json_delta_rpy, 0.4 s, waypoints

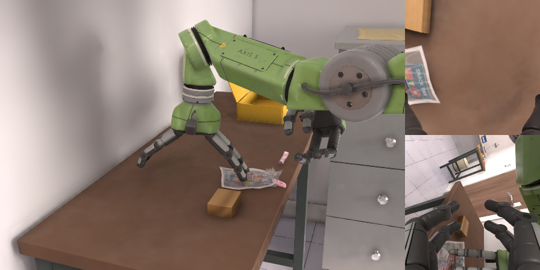R 480 118 887, -12 97 -19, 30 22 93, 36, tips 18 -26 146, 18 26 147, -18 26 146, -18 -27 147. L 680 197 798, 7 9 -99, 83 54 10, 126, tips 18 101 127, 18 -101 129, -18 -103 128, -18 102 129. Base. Camera 138 773 1175, 62 -70 -35, -76 -65 -3

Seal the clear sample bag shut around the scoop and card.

{"right": {"position": {"x": 9.4, "y": -2.4, "z": -4.3}, "rotation": {"roll": -7.4, "pitch": 12.8, "yaw": -10.4}, "thumb": {"thumb_x": 0.0, "thumb_y": 0.1, "thumb_z": -0.2}, "index": {"index_x": 0.0, "index_y": 0.6, "index_z": 0.3}, "middle": {"middle_x": 0.0, "middle_y": 0.3, "middle_z": -0.2}, "ring": {"ring_x": 0.0, "ring_y": 0.4, "ring_z": 0.3}}, "left": {"position": {"x": -0.3, "y": 0.1, "z": 0.2}, "rotation": {"roll": 0.1, "pitch": -0.1, "yaw": 0.0}, "thumb": {"thumb_x": 0.0, "thumb_y": 0.1, "thumb_z": -0.1}, "index": {"index_x": 0.0, "index_y": -1.8, "index_z": -1.8}, "middle": {"middle_x": 0.0, "middle_y": 0.1, "middle_z": -0.6}, "ring": {"ring_x": 0.0, "ring_y": 0.1, "ring_z": 0.3}}, "base": {"forward": 0.2, "left": 0.1, "turn_left": 0.0}}
